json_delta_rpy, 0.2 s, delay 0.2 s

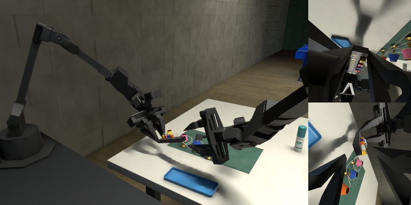R 358 -16 113, 14 90 -40, 7 40 91, 46. L 371 107 66, -11 -76 -64, 99 -15 1, 24. Camera -212 -357 459, 72 61 -33, 64 -77 0

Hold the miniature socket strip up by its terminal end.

{"right": {"position": {"x": 2.3, "y": 10.1, "z": -6.5}, "rotation": {"roll": -0.1, "pitch": 0.3, "yaw": 0.0}}, "left": {"position": {"x": 0.0, "y": 0.1, "z": 0.0}, "grip": 0.21}}
